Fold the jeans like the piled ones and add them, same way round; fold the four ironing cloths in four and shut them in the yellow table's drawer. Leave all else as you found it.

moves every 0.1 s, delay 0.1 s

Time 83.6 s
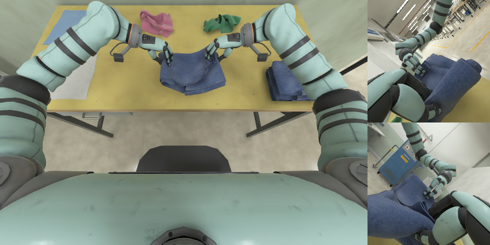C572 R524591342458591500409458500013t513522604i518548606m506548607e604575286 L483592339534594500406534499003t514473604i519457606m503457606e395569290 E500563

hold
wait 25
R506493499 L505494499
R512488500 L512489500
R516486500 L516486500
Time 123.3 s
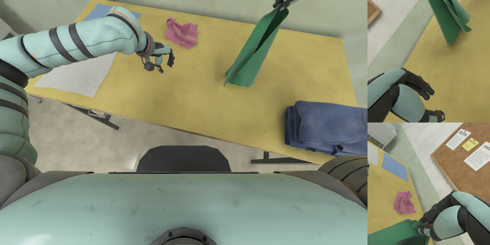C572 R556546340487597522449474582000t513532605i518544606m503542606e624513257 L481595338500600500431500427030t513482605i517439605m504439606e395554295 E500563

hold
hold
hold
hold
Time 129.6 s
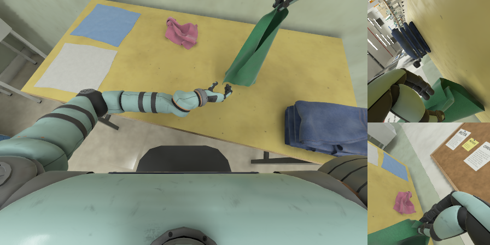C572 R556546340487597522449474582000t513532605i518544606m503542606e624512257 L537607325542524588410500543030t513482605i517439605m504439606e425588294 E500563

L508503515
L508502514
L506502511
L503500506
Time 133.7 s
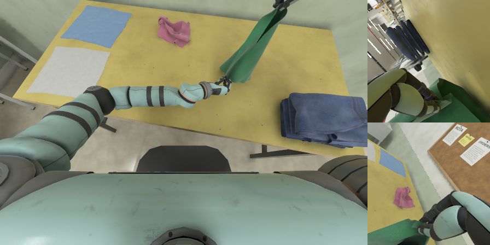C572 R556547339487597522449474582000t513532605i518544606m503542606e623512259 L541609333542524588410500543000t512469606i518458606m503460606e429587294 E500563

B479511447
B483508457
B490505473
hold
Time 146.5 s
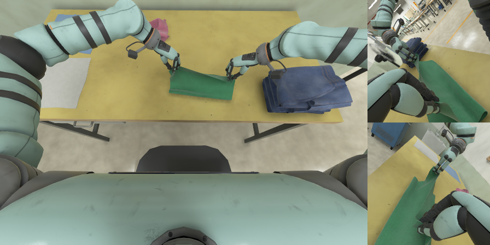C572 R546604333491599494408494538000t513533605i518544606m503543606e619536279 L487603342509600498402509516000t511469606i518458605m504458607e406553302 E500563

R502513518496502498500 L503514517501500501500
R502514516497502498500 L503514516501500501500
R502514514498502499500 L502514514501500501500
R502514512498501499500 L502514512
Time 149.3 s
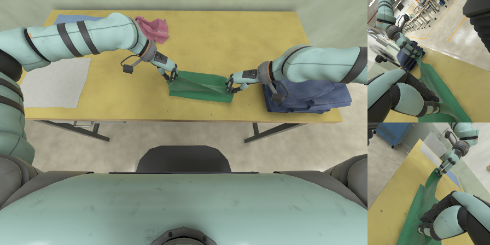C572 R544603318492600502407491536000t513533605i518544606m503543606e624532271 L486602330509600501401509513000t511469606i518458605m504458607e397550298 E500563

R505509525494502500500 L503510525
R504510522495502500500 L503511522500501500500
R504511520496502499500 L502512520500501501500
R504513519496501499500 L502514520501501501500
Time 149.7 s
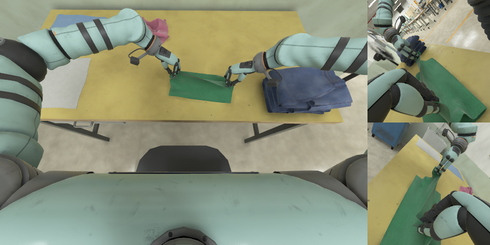C572 R546608329491599492408495539000t513533605i518544606m503543606e620537278 L487608341509600498402509515000t511469606i518458605m504458607e405554302 E500563

R503513518497501499500e489511515 L502514519501501501500
R502513516498502498500e489508514 L502513517
R502512513e490509512 L502512514501501501500
R502511510499501499500 L501511511
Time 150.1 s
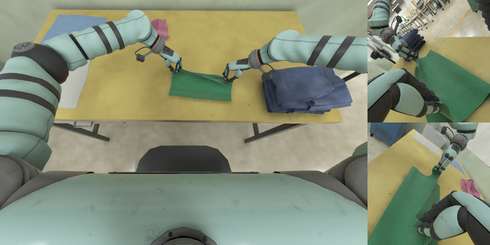C572 R547614337492599487409498541000t513533605i518544606m503543606e616542284 L489614349508600498402508517000t511469606i518458605m504458607e414559304 E500563

R502506505 L500506506
L500501502
hold
hold
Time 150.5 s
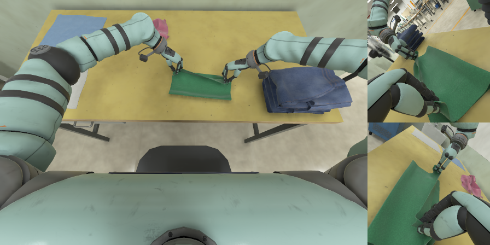C572 R548618340493599486409499542000t513533605i518544606m503543606e614544286 L489618352507600498402507518000t511469606i518458605m504458607e418561305 E500563

R500501504499502499500 L499501502
R501503509498503499500 L499503506
R501504512497504499500 L500505508
R501504513497505499500 L500506508
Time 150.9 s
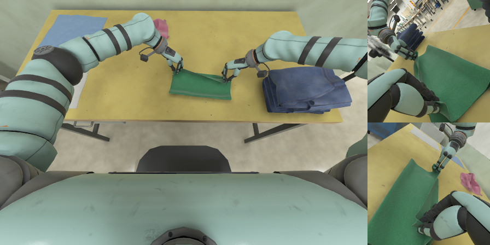C572 R548619342493599485410500544000t513533605i518544606m503543606e613545287 L489619354507600498402507518000t511469606i518458605m504458607e420562306 E500563

R502504514497505498500 L500506508
R501505514496505498500 L500506507
R501505514495505498500 L500505507501500501500
R501505513495506497500 L500505507501500502500
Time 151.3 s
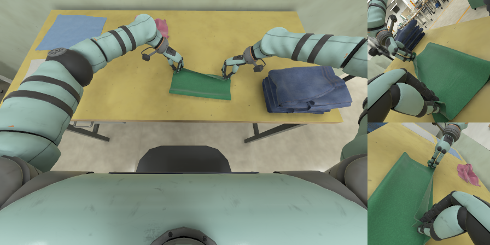C572 R548621348493598480414505550000t513533605i518544606m503543606e608547291 L490622358507600498402507518000t511469606i518458605m504458607e426564306 E500563

R501505512495505496500 L500505506501500502500
R501504510495504496500 L500503504501500502500
R501502505 L500501501
L499499499500499501500
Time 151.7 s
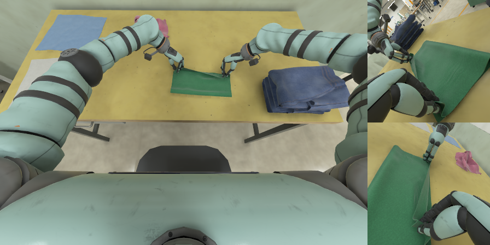C572 R549624354496596472418513556000t513533605i518544606m503543606e602549296 L490625361504600499402504519000t511469606i518458605m504458607e432565307 E500563

hold
hold
hold
Rt504531483i498479489m501489494 Lt506465481i497521488m501513492
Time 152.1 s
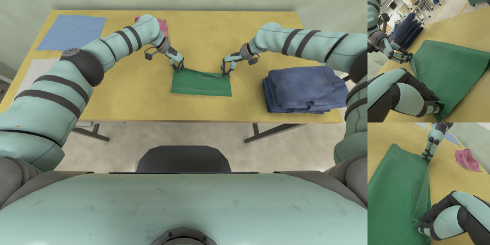C572 R549625354497596471418514556000t513533605i518544606m503543606e602549296 L490625362504600499402504518000t511469606i518458605m504458607e432565307 E500563

Rt502515493i499492496m501500497 Lt503482492i499505497m500501497
Rt500495499i500508499m500512500 Lt502503498i500490500m500487500
Rt499487500i500515500m497511499 Lt501512499i500484500m500485499
Rt499484500i500515499m498514499 Lt502515500i500483500m500484499
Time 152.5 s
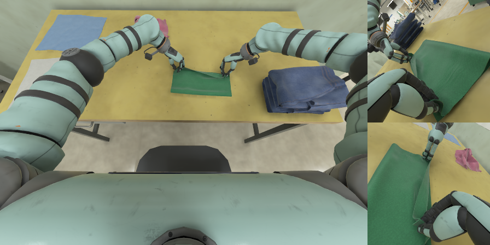C572 R550625354497596471418514556003t514533604i517547605m505549605e602549296 L490625362503600499402504518002t512468604i518454605m503452606e432565307 E500563

Rt499488501i500510500m499508500 Lt500512501i500488500m500491499
Rt500495500i500503500 Lt500504500i500496500m500497499
hold
Rt500501500i500499500 L498499498m500501500
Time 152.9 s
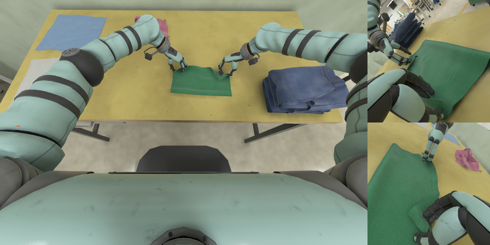C572 R549625354497596471418514556027t513519604i518559605m503559605e602549296 L490626361503600499402504518027t513481605i518440605m503441605e432565307 E500563

L495499499501500502500
R500498500m500499500 L492499500501500503500
R501497500 L490499500
R501496500 L489499500500500501500
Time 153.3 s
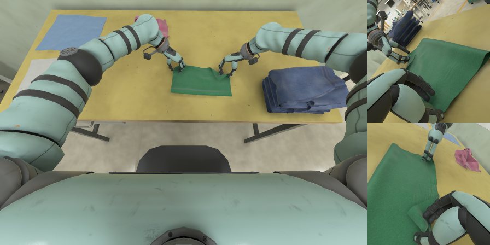C572 R550624354497596471418514556026t513520604i518559605m503559605e602549296 L488626362501600500402501518027t513480604i518441605m503441605e431564307 E500563

R500495501 L488499500
R500494502502500500500 L488498500
R500493501503500500500 L487498500
R501491500503500500500 L488498499
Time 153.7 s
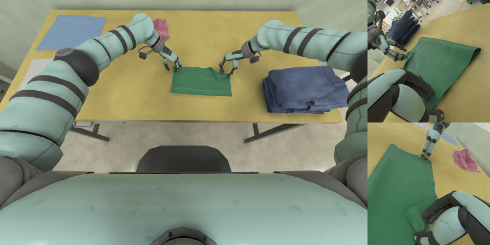C572 R550623355497596473418513556026t513520604i518559605m503558605e602549296 L483626363500600500402500518027t513480604i518441605m503441605e429564307 E500563

R501489500503500500500 L488497499
R501488499504500500500 L489496499
R501488498504500500500 L492494498
R500489498503500500500e502491499 L494492497e496494501
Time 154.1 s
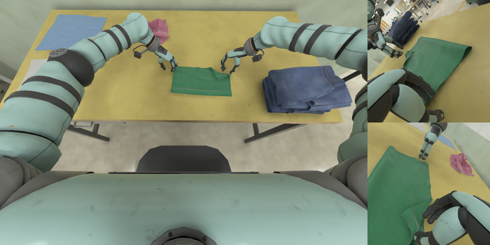C572 R551619356497598478418510557026t513520604i518559605m503558605e605547295 L478625363500600500402500518026t513480604i518441605m503441605e426564306 E500563

R500490499502500500500e500492501 L495492498
R500492499502500499500e501497499 L496494498
Re499500501
R499497499
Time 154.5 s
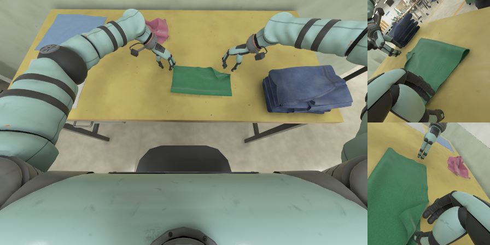C572 R551615356497598482418508557026t513520604i518559605m503558605e606543293 L476623363500600500402500518026t513480604i518441605m503441605e423562306 E500563

L500498498
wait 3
R500498498 L500499498
hold
L500498498
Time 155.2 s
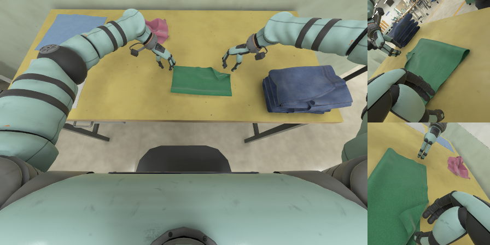C572 R551615356497598482418508557026t513520604i518559605m503558605e606542293 L476623363500600500402500518026t513480604i518441605m503441605e423562306 E500563

R500499499
hold
R499498498500501500500t500503500i500498500m500497500 Lt500502500i500498500m500498500
R497497495501504499500t500505500i500496500m500495500 L500496498500496500500
R495496492502508498500i500496500m500495500 L501493498500492500500
R494496490502510497500t500504500i500495500m500495500 L500491499500490500500
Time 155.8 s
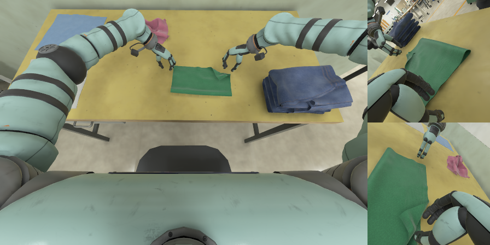C572 R551615355497598482420509560022t513522604i518557605m503556605e607541293 L477622362500600500401500515029t513481604i518440605m503440605e421561306 E500563

R493496489502511497500t500504500i500495500m500495500 L500490499501489500500
R493497490502511497500t500504500i500495500m500495500 L501491499501488500500
R492497490502512497500t500504500i500495500m500496500 L502492500500488500500
R492497490502513498500t500501500i500499500m500499500 L503492500500487499500
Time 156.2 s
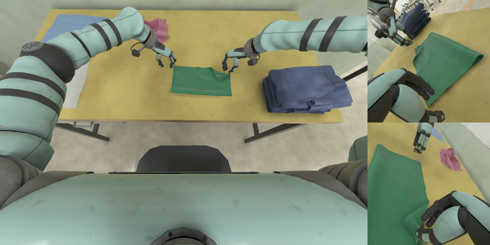C572 R548614351499599486431510572011t513527605i518551605m503550605e607533292 L477619363500600500400500498030t512482604i518439605m503439605e416559305 E500563

R492498489502513498500t501509497i500494498m500497498 L502491500500486499500
R493498489502514498500t500502500i500498500m500499500 L503492500500486500500
R493498490503515498500t500507498i500495499m500497499 L503493500500486500500e497488501
R493499492503515498500t501513495i499491497m500495499 L504495500500486500500
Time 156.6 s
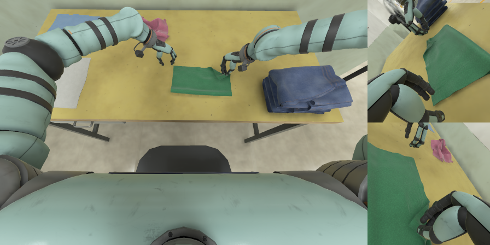C572 R545614347500599489448509585001t514533603i518546604m503547604e605527293 L479616363500600500403500477030t512482604i518439605m503439605e412555304 E500563

R493499494502515499500t499498501i500501501m500501501 L504496500500486500500
R494500495502516499500m500502501 L504497500500487500500
R494501495503516499500 L504497501501487500500
R494501495503516499500e493506507 L504497500500487500500
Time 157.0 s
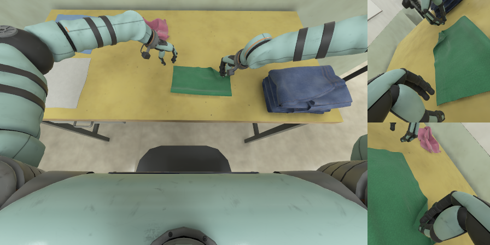C572 R543615345500600493469507595000t513534604i517546605m503546605e605530294 L480615364500600500410500457030t512482604i518439605m503439605e411550305 E500563

R494502494502516499500e490505509 L504496500500488500500
R495503495502516500500e489506509 L505497500500488500500
R495504495503516500500 L506498500500488500500
R495504496502515499500 L506497501500487500500
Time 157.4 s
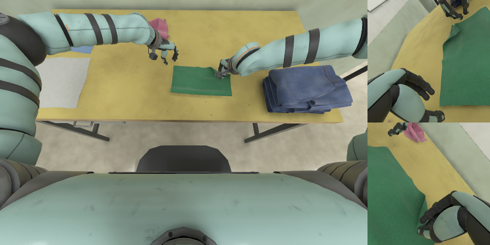C572 R540616343499600496493504600004t512531605i517547606m503547605e601532297 L483614365500600500420500441030t512482604i518439605m503439605e412544306 E500563

R495505496502514499500 L506497501500485500500
R496506496502511499500 L506498501501485500500
R497506497501508500500 L506499500500485500500
R499506498 L506498501500485500500e513495504
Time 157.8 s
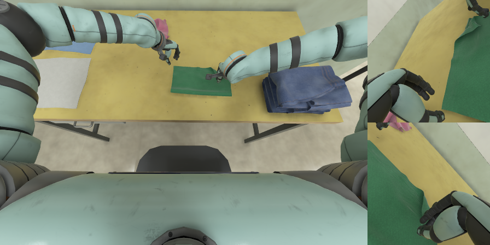C572 R538619342500600500514500599004t512531605i518547606m503547605e596536301 L485614366500600500434500425030t512482604i518439605m503439605e416540307 E500563

R499505499500502500500 L506499501500486500500
R500505499 L505501501500486500500
R500506499 L504503501500487500500
R500507500 L503504501500488500500
